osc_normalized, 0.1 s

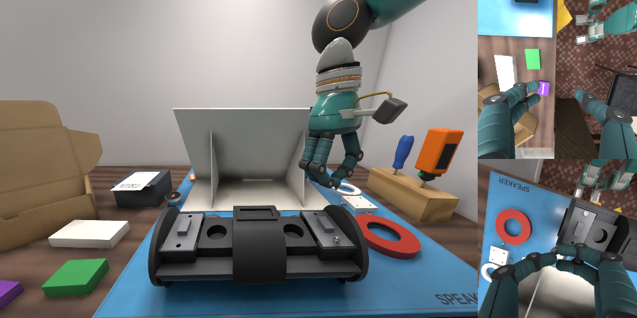R 424 -217 953, -10 -8 -99, -23 97 -6, 0, tips 0 -9 130, 12 8 131, -12 5 129. L 359 260 985, 0 0 -100, -99 15 0, 53, tips 0 36 146, 12 -35 146, -12 -34 147. Base. Head -9 19. Camera 200 -15 1084, 93 -15 -32, -16 -99 0

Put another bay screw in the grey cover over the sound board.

[-0.004, 0.063, -0.042, 0.000, 0.000, 0.000, 1.00, 0.000, 0.000, 0.000, 0.000, 0.000, 0.000, 0.000, 0.000, 0.000, 0.000, 0.000, 0.000, 0.000, 0.000, 0.000, 0.16, 0.000, 0.000, 0.000, 0.000, 0.000, 0.000, 0.000, 0.000, 0.000, 0.000, 0.000, 0.000, 0.000, 0.000]
